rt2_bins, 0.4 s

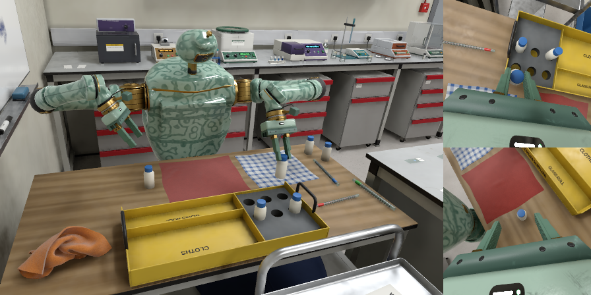R 396 -260 985, 19 54 -82, 94 -35 -1, 71. L 598 199 963, 56 1 -83, 2 -100 1, 26. Base. Camera 1433 -330 1462, -84 31 -44, 32 95 5

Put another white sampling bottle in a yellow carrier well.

0 128 128 128 128 128 128 90 173 92 120 128 128 128 201 128 128 128
